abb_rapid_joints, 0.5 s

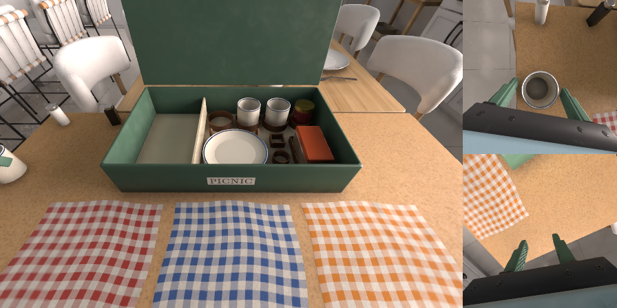R joints 141 73 -78 102 -80 113 -43, 466 -441 186, 1 0 -100, 96 -27 1, 50. L joints 136 90 -97 98 -85 64 -8, 526 546 63, 47 -13 -87, -25 -97 1, 84. Torso joints 244. Base. Head 0 48. Camera 241 0 391, 67 0 -74, 0 -100 0
T_ROB_R: MoveAbsJ [140.6,73.3,-77.9,102.3,-80.2,113.0,-43.0], vmax, fine, tool0;
T_ROB_R: g_MoveTo 49.8;
T_ROB_L: MoveAbsJ [136.5,90.2,-97.1,97.8,-85.1,63.8,-7.8], vmax, fine, tool0;
T_ROB_L: g_MoveTo 83.7;
Set_torso [243.6];
Set_base [0.0,0.0,0.0];
Set_head [-0.1,48.1];

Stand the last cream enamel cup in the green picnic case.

T_ROB_L: MoveAbsJ [136.0,90.2,-97.3,97.8,-85.2,63.0,-7.9], vmax, fine, tool0;
T_ROB_L: g_MoveTo 43.7;
Set_base [0.0,-0.2,0.0];
